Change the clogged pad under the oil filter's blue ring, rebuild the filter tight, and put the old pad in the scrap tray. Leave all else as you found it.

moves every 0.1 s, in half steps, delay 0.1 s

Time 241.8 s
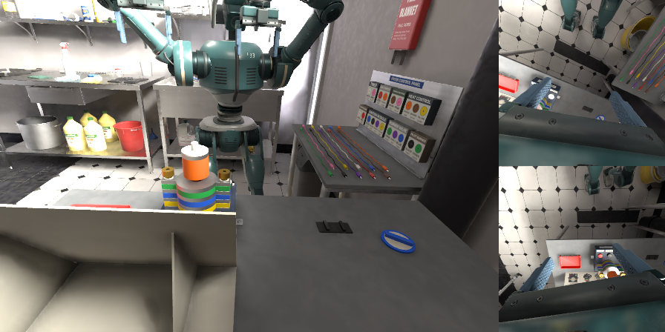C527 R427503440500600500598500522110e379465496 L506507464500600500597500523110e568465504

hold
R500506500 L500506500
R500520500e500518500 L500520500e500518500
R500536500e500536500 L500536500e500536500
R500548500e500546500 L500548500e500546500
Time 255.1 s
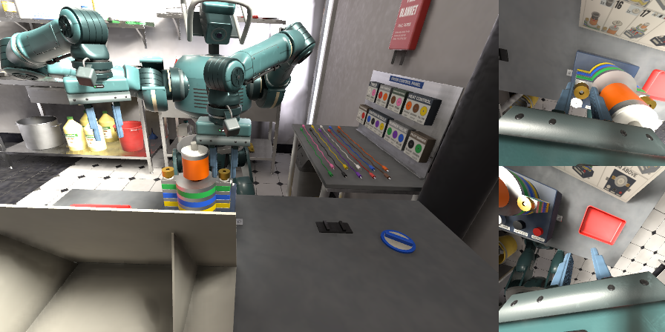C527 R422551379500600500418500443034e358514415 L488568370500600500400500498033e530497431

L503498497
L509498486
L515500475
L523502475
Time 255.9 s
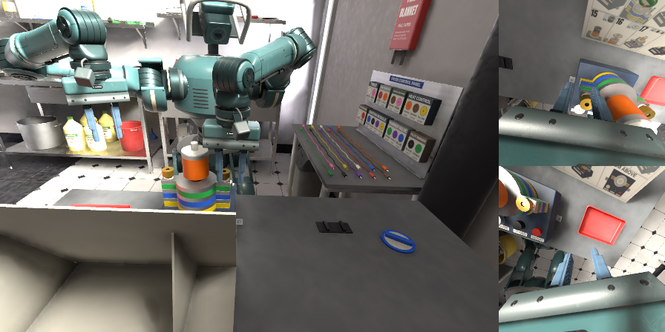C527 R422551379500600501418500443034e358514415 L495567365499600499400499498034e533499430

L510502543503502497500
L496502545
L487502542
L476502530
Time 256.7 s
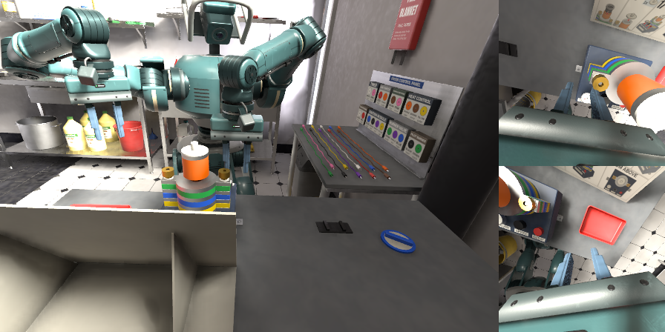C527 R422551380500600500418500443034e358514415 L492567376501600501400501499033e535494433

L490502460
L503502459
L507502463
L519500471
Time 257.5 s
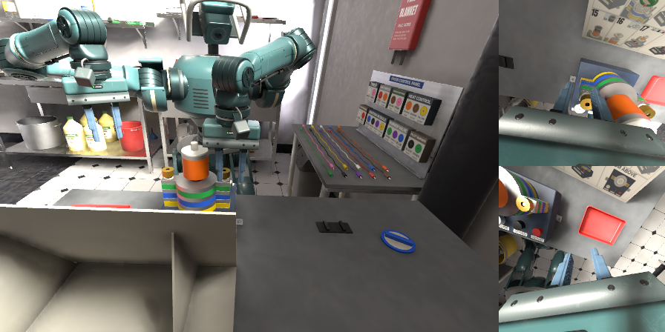C527 R421551379500600501418500443034e358514415 L495567365500600499400500498034e534499430

L510500540
L497500544
L489500541
L478502532
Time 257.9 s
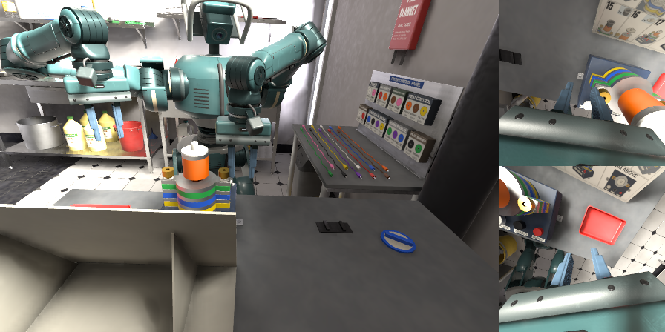C527 R422551379500600500418500443034e358514415 L498567372501600499400501498033e539495434

L464502523
L453502509
L452502487
L470502471
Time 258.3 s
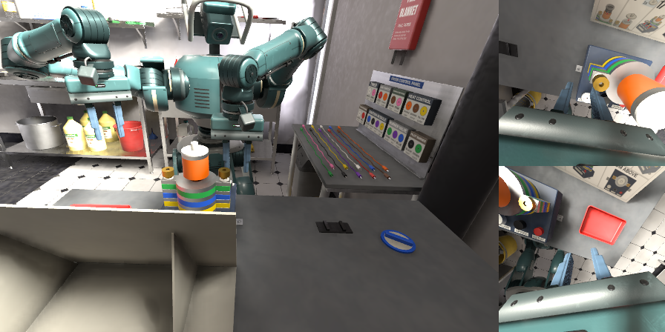C527 R422551380500600500418500443034e358514415 L492566376501600501400501499033e535494433

L488502459
L501500460
L508500465
L519500471
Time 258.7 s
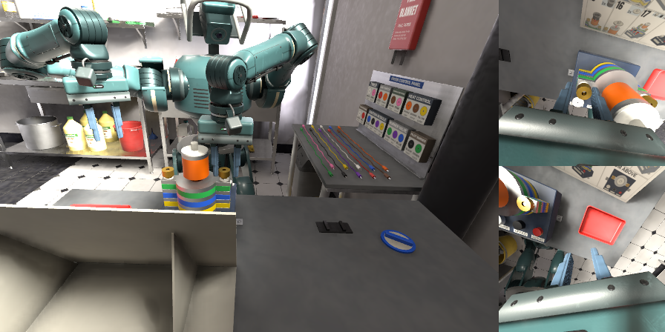C527 R421551379500600500418500443034e358514415 L489566369500600500400500499034e530499430

L532500481
L541500494
L542500513
L525500529e526476516
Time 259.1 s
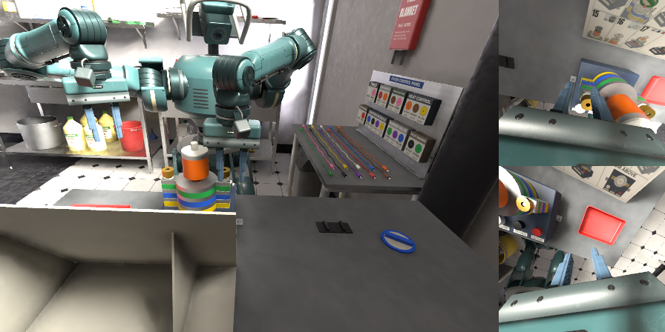C527 R422551379500600501418500443034e358514415 L495566365500600499400500498034e534499430

L509500538
L497500544
L489500541
L476500530
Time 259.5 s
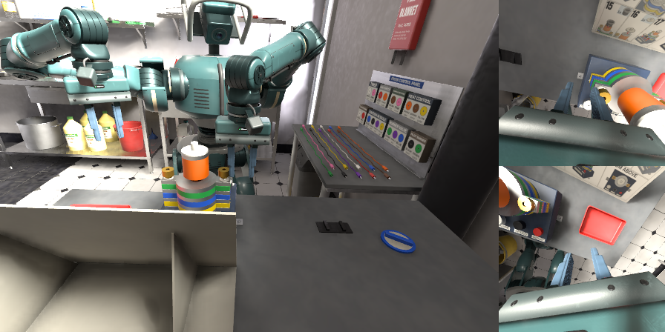C527 R422551379500600500418500443034e358514415 L498566372501600499400501498033e538494434

L464500520
L455500504
L457500486
L470500471
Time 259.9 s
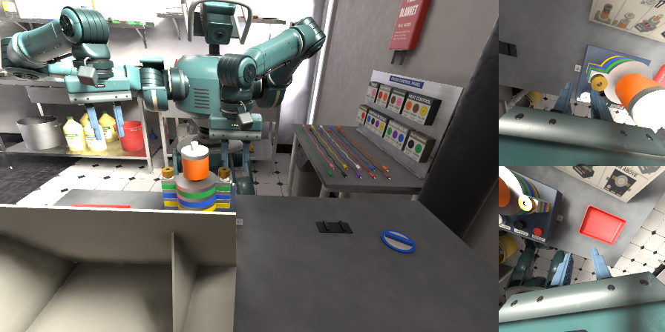C527 R421551380500600500418500443034e358514415 L492566376501600501400501499034e534494433

L483502464
L491500479
hold
hold
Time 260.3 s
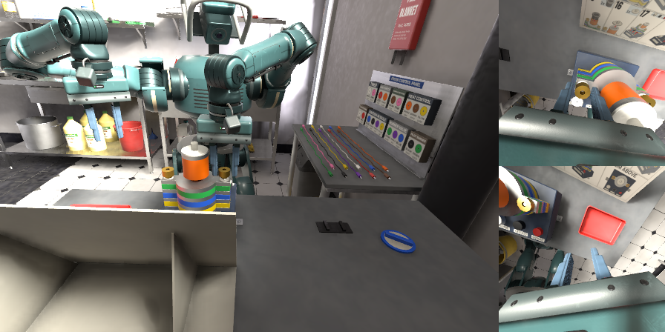C527 R422551379500600500418500443034e358514415 L488566371500600500400500499033e530497431

L500500500
L500500500500500500466
hold
hold
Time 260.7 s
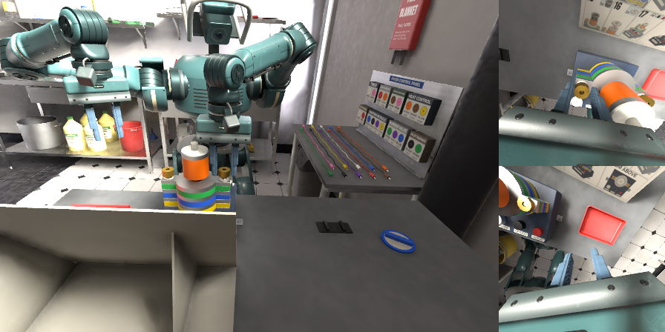C527 R422551379500600500418500443034e358514415 L488566371500600500400500499026e531497431

hold
L499500499500498500500
L499500499500488500500
L500498500500472500500
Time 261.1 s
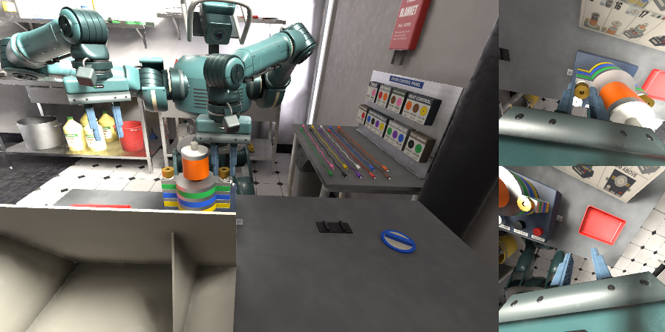C527 R422551379500600500418500443034e358514415 L488566371500600500400500495026e530497431

L500496500500438500500
L500494500500412500500e496492504
L500494500500434500500
L500496500500472500500
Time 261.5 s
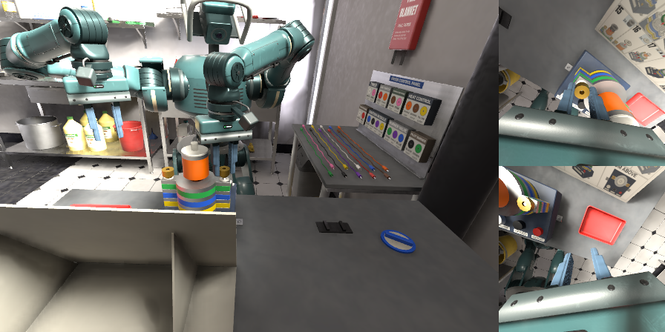C527 R422551379500600500418500443034e358514415 L488565371500600500414500449026e529496432

hold
hold
R521504494500498500500 L500480500
R546508487500494500500 L504462502500496500500
